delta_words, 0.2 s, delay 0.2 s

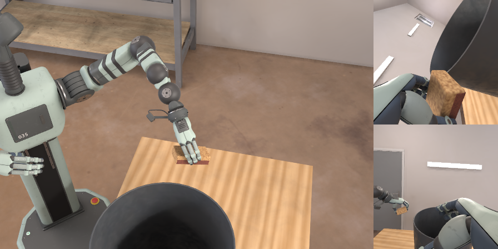R -429 910 744, 60 59 55, 79 -32 -52, 81, tips 13 -10 103, 18 89 104, 3 90 105, -11 90 102. L 1 1063 882, 29 94 -19, -23 26 94, 56, tips 13 -7 105, 17 -75 105, 3 -75 105, -10 -75 102. Camera 1552, -1 72 69, 100 1 0

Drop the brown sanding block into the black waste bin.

R right 0 tipaway 0 L left 34 up 45 near 79 tipnear 3 cw 5 close 14t499480497i500507500m501509499r500504500
